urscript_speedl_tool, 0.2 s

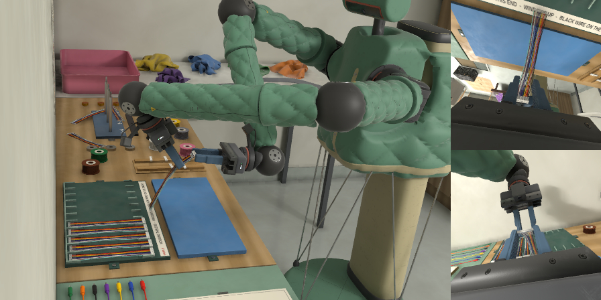R -26 586 1406, -96 -10 -26, -27 0 96, 32. L -75 599 1391, 54 83 15, -27 0 96, 26. Base. Camera 1545, 3 37 93, 100 -9 0

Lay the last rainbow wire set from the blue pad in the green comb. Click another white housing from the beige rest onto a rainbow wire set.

speedl(in_tool([-0.005, -0.005, 0.006, 0.00, 0.00, 0.00]), a=5) # right
rq_move(205) # right
speedl(in_tool([0.000, 0.000, 0.000, 0.00, 0.00, 0.00]), a=5) # left
rq_move(255) # left
set_base([0.000, 0.000, 0.00])
